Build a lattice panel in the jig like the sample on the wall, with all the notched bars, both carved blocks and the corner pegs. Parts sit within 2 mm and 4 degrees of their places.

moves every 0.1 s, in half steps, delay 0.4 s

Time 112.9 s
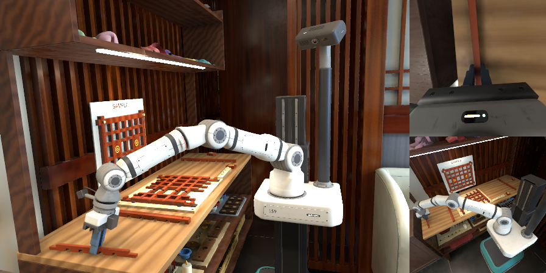C508 R410614453472596494522512597013e502537507

R504432509
R508420523
R520432552502502499500
R532456582503502498500
R539478599504502499500
R541492602504502499500
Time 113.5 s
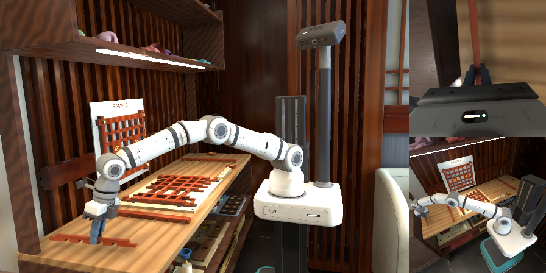C508 R411602455472596494522512597013e504530509

R541500602503502498500
R539500603503502498500
R539498603503502498500
R540498601503502498500
R540500601504502499500
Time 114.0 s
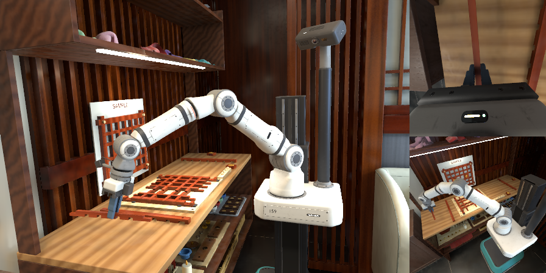C508 R420596480473596497524510597013e513507522

R541500602504504499500
R541498602
R539498603503502498500
R539500603503502498500
R540500601504502499500
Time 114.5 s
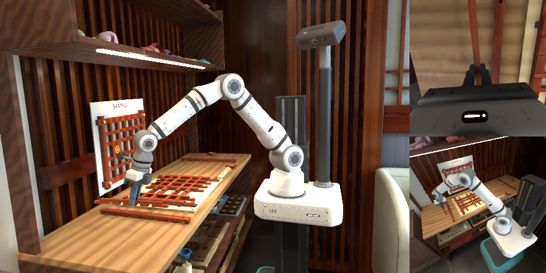C508 R431596507473596501526507596013e522494536

R540500601504504499500
R540498601503504498500
R538500602503502498500
R538500602504502499500
R538502597504502499500
